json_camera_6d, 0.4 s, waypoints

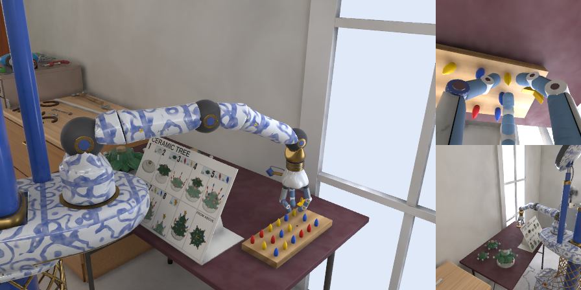R 263 213 1405, 5 92 39, 87 -24 44, 27, tips 0 -21 147, 19 10 147, -19 11 147. Base. Camera 1514, 1 -93 -37
{"arm": {"position": [0.263, 0.213, 1.405], "rotation": [-0.498, -0.316, 0.807, 0.866, -0.237, 0.441], "gripper": 0.027, "thumb": [0.000, -0.021, 0.147], "index": [0.019, 0.010, 0.147], "middle": [-0.019, 0.011, 0.147]}, "base": [0.000, 0.000, 0.000]}

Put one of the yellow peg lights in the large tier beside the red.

{"arm": {"position": [0.263, 0.231, 1.413], "rotation": [-0.498, -0.316, 0.808, 0.866, -0.238, 0.441], "gripper": 0.010, "thumb": [0.000, -0.014, 0.147], "index": [0.011, 0.006, 0.147], "middle": [-0.011, 0.006, 0.147]}, "base": [0.000, 0.000, 0.000]}
